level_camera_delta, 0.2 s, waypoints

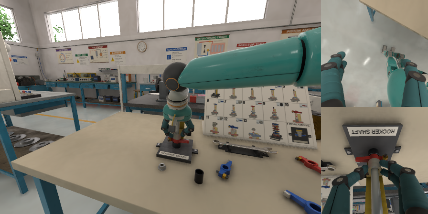R 63 212 418, 9 88 47, -97 -3 24, 24, tips 0 -21 145, 12 19 146, -12 21 147. L -366 -61 102, -1 100 0, 100 1 7, 126, tips 0 75 145, 12 -74 147, -12 -74 147. Base. Head 5 15. Camera 282, 0 26 97, 100 0 0

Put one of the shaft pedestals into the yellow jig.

R500500500500500500503t500498500i500502500m500502500
